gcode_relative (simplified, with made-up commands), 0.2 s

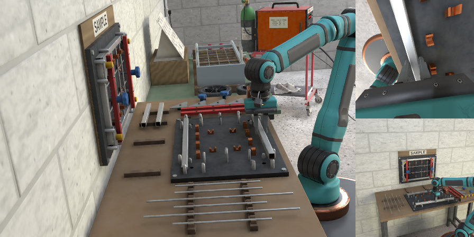R 308 223 50, 0 1 -100, 100 9 0, 20. Camera 380 1728 663, 14 -93 -34, -99 -12 -8

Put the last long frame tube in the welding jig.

G91 G1 X-0.4 Y-0.3 Z-10.2 A0.0 B0.0 C0.0 S0.0
